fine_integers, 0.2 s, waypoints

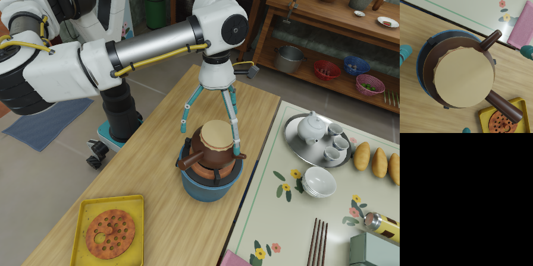R 625 -161 1046, 25 -9 -97, -6 -100 8, 175, tips 0 -95 200, 82 48 200, -83 49 200. Camera 750 -540 1539, -26 55 -80, 84 53 9
62499,-16140,104614,30324,-727,3816,17490,0,-9542,19962,8158,4780,19966,-8339,4852,19950

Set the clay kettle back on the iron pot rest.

60295,-15230,110510,30096,-707,4230,17490,0,-9631,19984,8324,4851,19976,-8348,4845,19968
